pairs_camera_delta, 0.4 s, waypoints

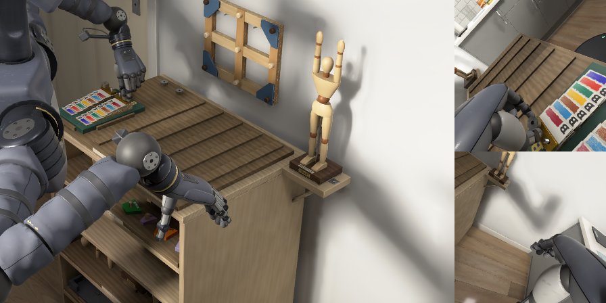R -71 136 1395, -3 85 53, 84 -26 48, 96, tips 15 -12 123, 21 106 124, 4 106 125, -13 107 122, -28 104 102. L -293 -163 2207, -3 85 53, -49 -48 73, 7, tips 16 -31 124, 15 -62 125, 7 -44 63, -10 -42 56, -22 -41 51. Base. Camera 1109, 4 -85 -53

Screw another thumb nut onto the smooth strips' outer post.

R: position x=+0 y=+0 z=+0 | L: position x=+1 y=-1 z=+0 rotation rx=-0.8 ry=+13.8 rz=+8.8 grip=-7 thumb thumb_x=+1 thumb_y=-20 thumb_z=-8 index index_x=+3 index_y=+17 index_z=-6 middle middle_x=+0 middle_y=-1 middle_z=+0 ring ring_x=+0 ring_y=-1 ring_z=-1 little little_x=+0 little_y=-1 little_z=-1 | base forward=+0 left=+0 turn_left=+0.0
